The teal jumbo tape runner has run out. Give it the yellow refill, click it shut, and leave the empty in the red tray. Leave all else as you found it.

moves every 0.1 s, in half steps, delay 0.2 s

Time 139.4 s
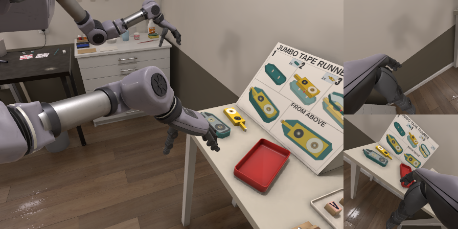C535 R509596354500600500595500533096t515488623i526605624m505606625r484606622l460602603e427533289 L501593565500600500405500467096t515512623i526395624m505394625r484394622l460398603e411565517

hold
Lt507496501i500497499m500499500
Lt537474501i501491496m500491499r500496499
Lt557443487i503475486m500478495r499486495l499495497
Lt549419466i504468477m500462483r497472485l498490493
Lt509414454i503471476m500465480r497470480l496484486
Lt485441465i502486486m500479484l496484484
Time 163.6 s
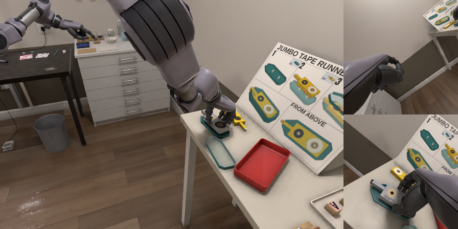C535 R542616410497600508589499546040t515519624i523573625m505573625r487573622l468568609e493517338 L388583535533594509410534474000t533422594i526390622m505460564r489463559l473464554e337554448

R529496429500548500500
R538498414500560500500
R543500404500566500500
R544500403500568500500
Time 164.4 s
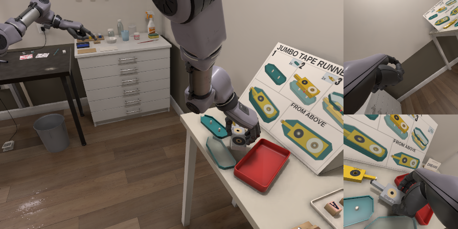C535 R556611380502600509597500475039t515519624i523573625m505573625r487573622l468568609e503501337 L388583535533594509410534474000t533422594i526390622m505460564r489463559l473464554e337554448

R530500433500546500500
R523500452499534498500
R511500473497518500500
R502502490498508501500
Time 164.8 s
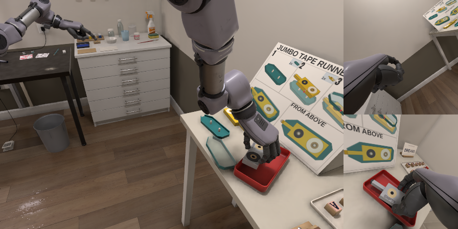C535 R564612363505600508578501438039t515519624i523573625m505573625r487573622l468568609e506499339 L389583535533594509410534474000t533422594i526390622m505460564r489463559l473464554e337554448

hold
R500502500
hold
hold
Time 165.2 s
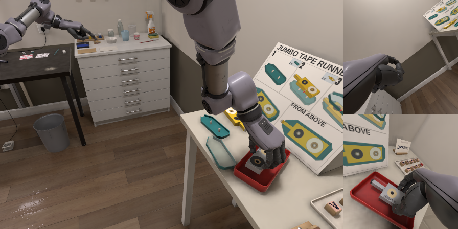C535 R565612359506600506573500431039t515519624i523573625m505573625r487573622l468568609e506499340 L388583535533594509410534474000t533422594i526390622m505460564r489463559l473464554e337554448

hold
R501512502
R503524500499498498500
R500534500
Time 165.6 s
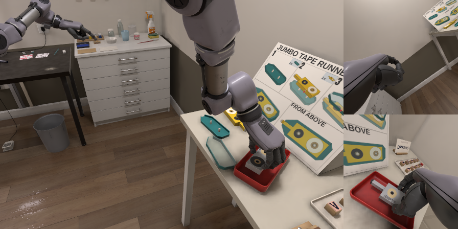C535 R565612359506600506573500431039t515519624i523573625m505573625r487573622l468568609e506500340 L389583535533594509410534474000t533422594i526390622m505460564r489463559l473464554e337554448

R500534500
R498528501
R498516501
R500506500
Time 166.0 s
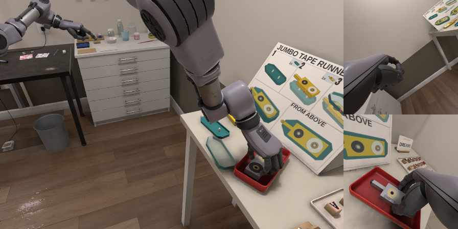C535 R565619359506600506573500432039t515519624i523573625m505573625r487573622l468568609e499511339 L388583535533594509410534474000t533422594i526390622m505460564r489463559l473464554e337554448

Rt500513498
hold
hold
R500502500t500506499i500496500m500498500r500499500
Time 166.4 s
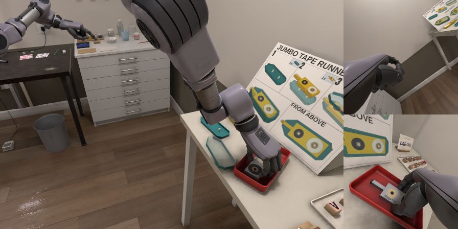C535 R565620359506600506573499432039t515519624i523573625m505573625r487573622l468568609e497514340 L389583535533594509410534474000t533422594i526390622m505460564r489463559l473464554e337554448

Rt501500500i500501500m500499500r500499500
R500500500m500501500r500501500l500501500
Rt500499500i500501500
R500498500i500501500m500502500r500502500l500502500
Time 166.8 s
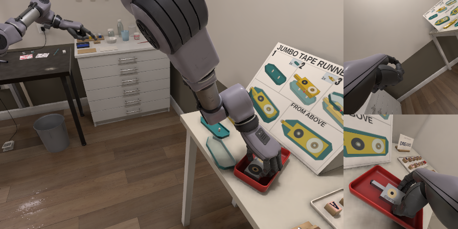C535 R566620359506600506573499432041t515517624i523574625m505574625r487573622l468568609e497514340 L389583535533594509410534474000t533422594i526390622m505460564r489463559l473464554e337554448

R500496500t500499500i500501500r500502500l500502500
R502490499t500495500i500505500m500506500r500505500l499505500
R502482499t500496500r499506500l498508500
R500476500l498509500
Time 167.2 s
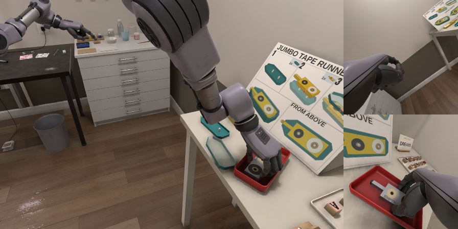C535 R565620359506600506573499432044t515516624i523576625m505576625r487575622l467570609e497514340 L388583535533594509410534474000t533422594i526390622m505460564r489463559l473464554e337554448

R500472500l499507500
R498478501
R498486501501500502500
R498494501t500501500
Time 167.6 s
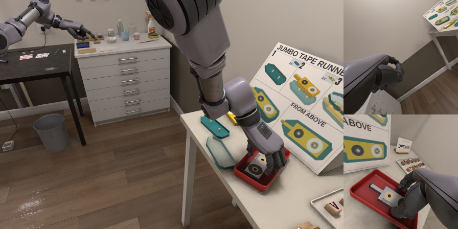C535 R566615359506600506573499432052t515513624i523580626m505581625r486581622l465580609e501506339 L388583535533594509410534474000t533422594i526390622m505460564r489463559l473464554e337554448

hold
hold
hold
R502500509500496500500t500497500i500504500m500503500r500503500l499503500
R501500523500490500500t500493500i501507500m500507500r499506500l499506500
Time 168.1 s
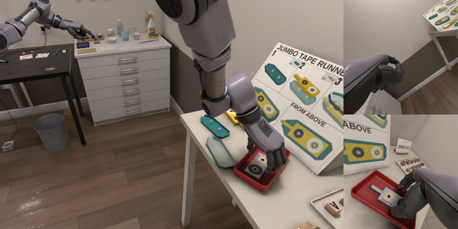C535 R565613359506600506573500432052t515513624i523580626m505581625r486581622l465581609e504503339 L388583535533594509410534474000t533422594i526390622m505460564r489463559l473464554e337554448

R500500544500480500500t500490500i501510500m500509500r499509500
R500500565500472500500t500491500i501509500m500509500r499509500l498507499
R499500587500462500500t500494500
R498500598500458500500i500502500
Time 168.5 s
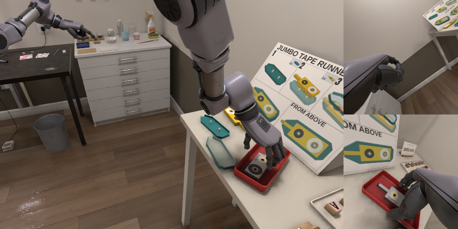C535 R566613366505600507580500440068t515506624i524589626m505589625r485589622l464587609e503504340 L389583535533594509410534474000t533422594i526390622m505460564r489463559l473464554e337554448

R499500602500456500500
R500500604500454500500
R500500604500454500500
R500500607502454499500
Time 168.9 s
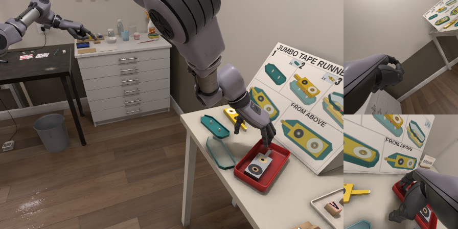C535 R565613387502600507595500468076t515501624i525592626m505593625r485593622l463591608e502511342 L388583535533594509410534474000t533422594i526390622m505460564r489463559l473464554e337554448

R500500604502454499500
R499500599500456500500
R499500592500460500500
R498500579502466499500
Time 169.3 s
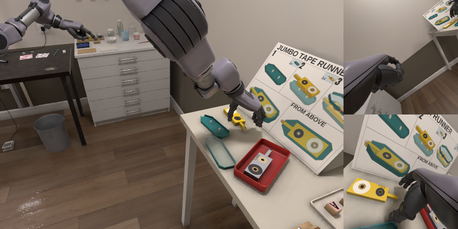C535 R565613409500600507600500501076t515501624i525592626m505593625r485593622l463591608e499520348 L388583535533594509410534474000t533422594i526390622m505460564r489463559l473464554e337554448

R499500555502476499500
R500500531500486500500
hold
R500500503500498500500
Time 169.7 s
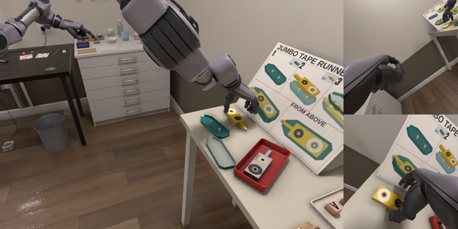C535 R565613424499600507597499523076t515501624i525592626m505593625r485593622l463591608e497528355 L388583535533594509410534474000t533422594i526390622m505460564r489463559l473464554e337554448

R500500500
hold
R500502500t500502500i500499500m500498500r500499500l501495501
R500512500t500505500i500496500m500495500r500495500l502491501
R498524501501500502500t500508500i499492500m500492500r501492500l502490501
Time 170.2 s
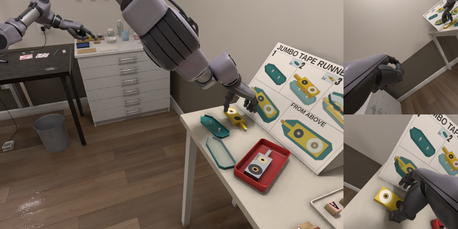C535 R565613425499600507597500525076t515501624i525592626m505593625r485593622l463591608e497529356 L388583535533594509410534474000t533422594i526390622m505460564r489463559l473464554e337554448

R498534501t500510500i499490500m500490500r501490500l502490500
R499534498t500511500i499490500m500489500r501490500l502490500
R500526500t500511500i499490500m500489500r501490500l501496500
R500516500t500510500m500495500r500495500l501496500
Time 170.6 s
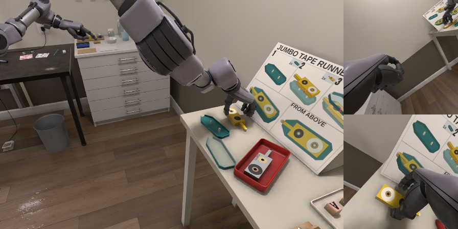C535 R564619425498600508597500525057t515511624i524583626m505583625r486583622l466578609e495532359 L388583535533594509410534474000t533422594i526390622m505460564r489463559l473464554e337554448

Rt500503500i500495500m500495500r500495500
Rt500500499i500498500m500499500r501494500l501497500
Rt501505499i500496499m500498499l501498500
Rt501512498i500494499m500497499r500498499
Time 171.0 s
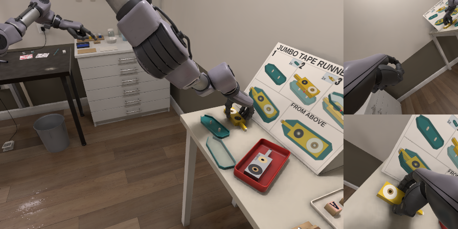C535 R564621425498600508597500525042t515518625i523575626m505575626r487575622l467572609e493535361 L389583535533594509410534474000t533422594i526390622m505460564r489463559l473464554e337554448

Rt501515498i500494499m500497499r500498499
Rt500515498i499493499m500496500l500499500
Rm500495499r500498500l501498500
Ri499492498
Ri499492499
R502490499t501514497
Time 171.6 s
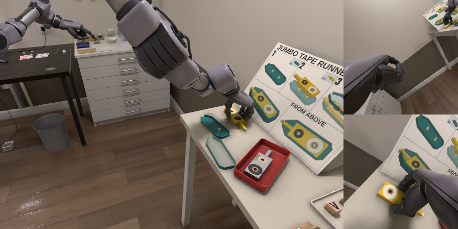C535 R564621425498600508597500525039t515519624i523574625m505573625r487573622l467569609e493535361 L388583535533594509410534474000t533422594i526390622m505460564r489463559l473464554e337554448

R502476499
R500460500502494499500
R497454497500486500500
R493468495500470500500
R489484493500454500500
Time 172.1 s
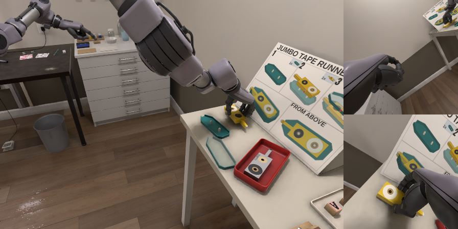C535 R564617425498600508596500526039t515519624i523574626m505573625r487573622l467569609e495531358 L388583535533594509410534474000t533422594i526390622m505460564r489463559l473464554e337554448

R484496493500438500500
R485498492500432500500
R488498492500440500500
R491498492501454502500
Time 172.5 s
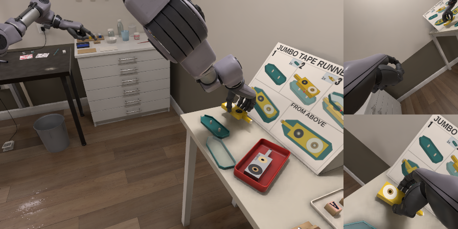C535 R562613424496600507584500555039t515519624i523574626m505573625r487573622l467569609e500522352 L388583535533594509410534474000t533422594i526390622m505460564r489463559l473464554e337554448

R492500494501460502500
R493500495500462500500
R491500495497462500500
R491500495497464500500
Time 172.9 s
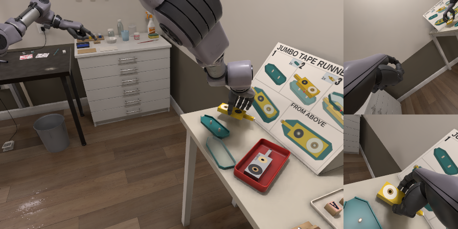C535 R560613422494600505558499582039t515519624i523574626m505573625r487573622l467569609e506515352 L388583535533594509410534474000t533422594i526390622m505460564r489463559l473464554e337554448

R491498495498464501500
R492498496500464503500
R489498496500452503500
R484498493500434500500
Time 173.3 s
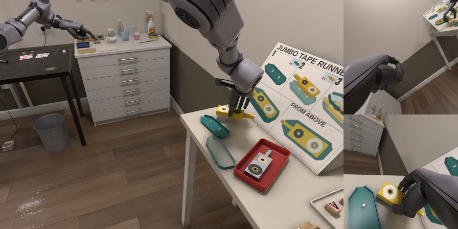C535 R558613420493600503534500594039t515519624i523574626m505573625r487573622l467569609e512508356 L388583535533594509410534474000t533422594i526390622m505460564r489463559l473464554e337554448

R481498493500424500500
R480500491500424500500
R478502489498424501500
R480500488498422501500
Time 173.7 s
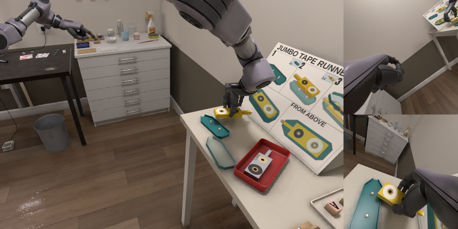C535 R555612419493600500490500600039t515519624i523574626m505573625r487573622l467569609e513511362 L389583535533594509410534474000t533422594i526390622m505460564r489463559l473464554e337554448

R480500488498422501500
R480502488498422501500
R480502488496424501500
R478500489496424501500
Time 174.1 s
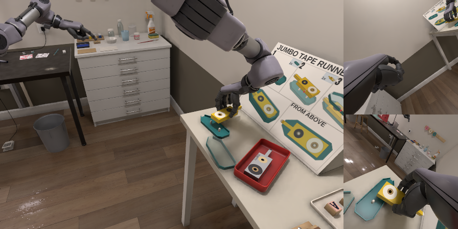C535 R551612417495600497439499579039t515519624i523574626m505573625r487573622l467569609e512519372 L389583535533594509410534474000t533422594i526390622m505460564r489463559l473464554e337554448

R480500488497422500500
R480502488497422500500
R478500489497424500500
R478500489496424498500
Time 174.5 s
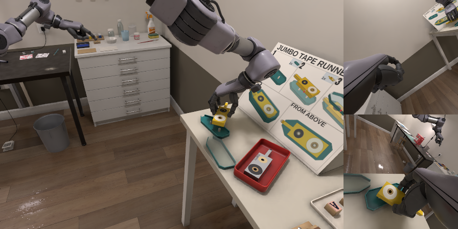C535 R547612415498600495406499534039t515519624i523574626m505573625r487573622l467569609e510525383 L389583535533594509410534474000t533422594i526390622m505460564r489463559l473464554e337554448

R481500487496428498500
R483502488497434500500
R485504492497448500500
R491510495497464500500
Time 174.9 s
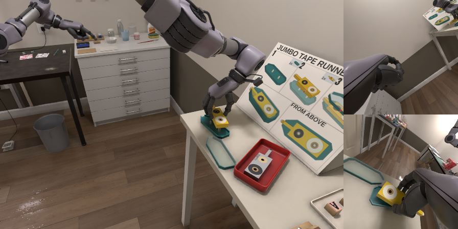C535 R543612412502600494402500479039t515519624i523574626m505573625r487573622l467569609e506530384 L388583535533594509410534474000t533422594i526390622m505460564r489463559l473464554e337554448

R495514497499480498500
R497514500500492500500
R499510498
hold
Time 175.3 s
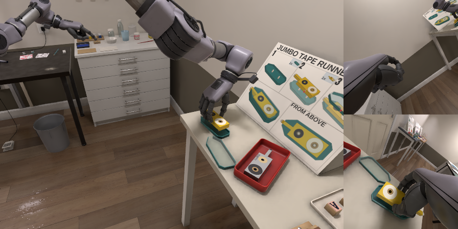C535 R541614411504600494412500452039t515519624i523574626m505573625r487573622l467569609e502534384 L388583535533594509410534474000t533422594i526390622m505460564r489463559l473464554e337554448

hold
hold
hold
R503502497500502500500
R506504498
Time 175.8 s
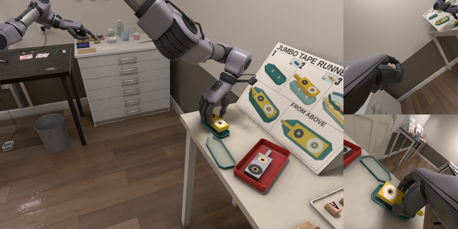C535 R540616411504600494413500451039t515519624i523574626m505573625r487573622l467569609e501535386 L388583535533594509410534474000t533422594i526390622m505460564r489463559l473464554e337554448

R504508499
R500510500
R499512498
R500510500499500498500
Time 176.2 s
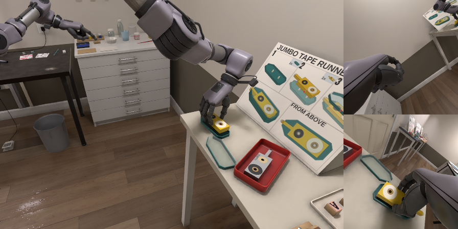C535 R541617411503600494412500452039t515519624i523574626m505573625r487573622l467569609e501535387 L389583535533594509410534474000t533422594i526390622m505460564r489463559l473464554e337554448

R501510502
R500512500
R500510500
R500508500
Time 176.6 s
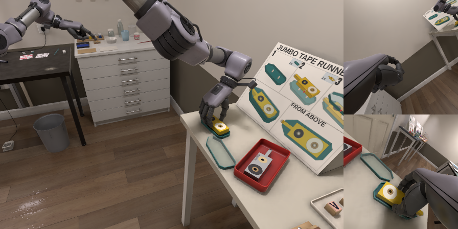C535 R541619411504600493412500452039t515519624i523574626m505573625r487573622l467569609e500536389 L388583535533594509410534474000t533422594i526390622m505460564r489463559l473464554e337554448

hold
hold
Rt501513498i500493499
R500502500t500506499i500497499m500498499r500499500
Rt500499500i500501500m500501500r500501500
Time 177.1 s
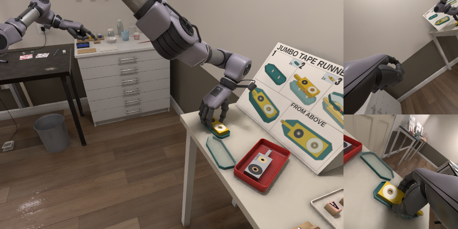C535 R541621411504600493412500452039t515519624i523574626m505573625r487573622l467569609e500536391 L389583535533594509410534474000t533422594i526390622m505460564r489463559l473464554e337554448

R500500500l500501500
Ri500501500m500501500r500501500
R500496500t500499500i500501500m500501500r500501500l500502500
R500488500t500498500i500502500m500503500r500502500l499503500
R500478497t500494500i501506500m500506500r499506500l499507500
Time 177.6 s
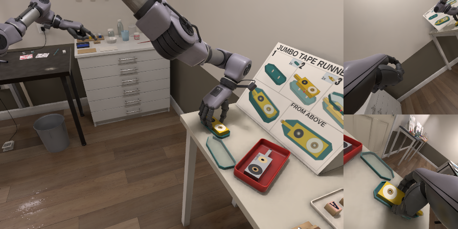C535 R541621411504600493412500452042t515517624i523575626m505574625r487574622l467569609e500536391 L389583535533594509410534474000t533422594i526390622m505460564r489463559l473464554e337554448

R499470490500502500500t500492500i501508500m500508500r499510500l498510500
R498468476500506500500t500491500i501510500m500510500r499511500l497515500
R497478453500510500500t500490500i501510500m500510500r499511500
R495494431501514502500t500490500i501510500m500511500r499510500l498509498
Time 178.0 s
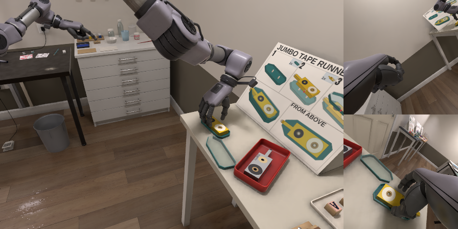C535 R541617410504600493412501452054t515512624i524581626m505581625r486580622l466577610e501535386 L388583535533594509410534474000t533422594i526390622m505460564r489463559l473464554e337554448

R492502413501520502500t500489500i501510500m500511500r499510499l498509497
R492502400501522502500t500492500i501508500m500509500r499508499
R493500404500520500500t500495500l498507497
R496500420500518500500l499504498
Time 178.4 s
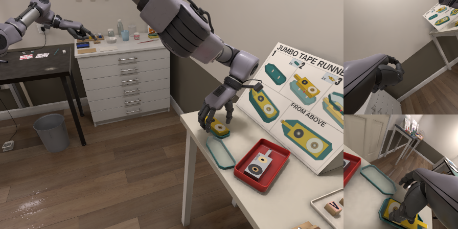C535 R540614397504600493408501462080t515499624i525594626m505594625r485594622l463590609e506526370 L388583535533594509410534474000t533422594i526390622m505460564r489463559l473464554e337554448

R495500444500514503500
R498500463500508503500
hold
R501500494
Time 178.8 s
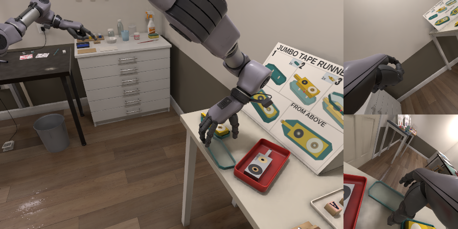C535 R539614379502600492403500474090t515494624i525599626m505599625r485599621l462594607e509516359 L389583535533594509410534474000t533422594i526390622m505460564r489463559l473464554e337554448

hold
hold
R497512500t500503500i500498500m500496500r500495500l501496502
R496526498t500507500i499494500m500493500r501492500l502493502
R496536498t500510500i499491500m500490500r501490500l502490502
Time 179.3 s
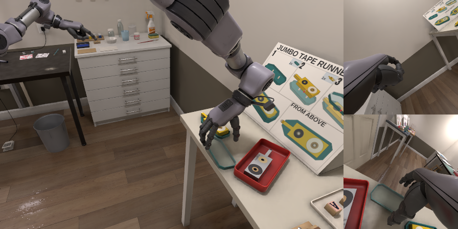C535 R539614377502600492403500475090t515494624i525599626m505599625r485599621l462594607e510515359 L388583535533594509410534474000t533422594i526390622m505460564r489463559l473464554e337554448

R498538501t500510500i499490500m500490500r501490500l502490501
R498530501t500510500i499490500m500489500r501489500l502491500
R498516501t500511500i499490500m500489500r501489500l502491500
R502506499t500510500i499490500m500489500r501489500l502490500
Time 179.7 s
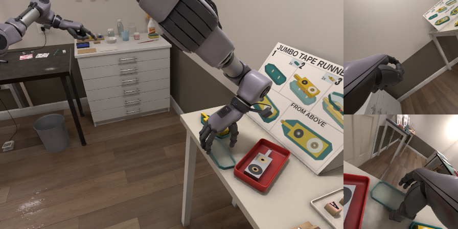C535 R538621377502600492403500475070t515504625i524589626m505589625r486588621l464583610e506523362 L389583535533594509410534474000t533422594i526390622m505460564r489463559l473464554e337554448

Rt500499500i499490500m500489500r500497500l502490500
Rt501507499i500497499m500499499l500502500
Rt502526496i499492498m500498498r500498500
Rt503543490i499485497m500494498r500495500
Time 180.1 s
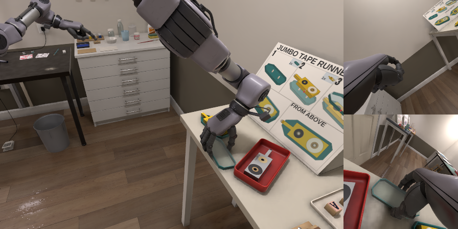C535 R538623377502600492403499475054t515509625i523579626m505578626r486578622l467570610e504525364 L388583535533594509410534474000t533422594i526390622m505460564r489463559l473464554e337554448

Rt503543488i498480496m500490498
Rt503543487i498476495m500486497r501493499
Rm500485497l501497500
R500498500
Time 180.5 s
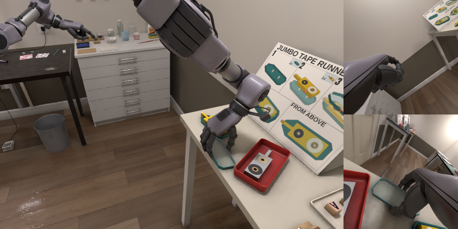C535 R538623377502600492403500475052t515513624i524580625m505580625r486579622l466575610e504525364 L389583535533594509410534474000t533422594i526390622m505460564r489463559l473464554e337554448

R500488500
R501474502
R502462506
R501458517500496500500
R502470540500490500500
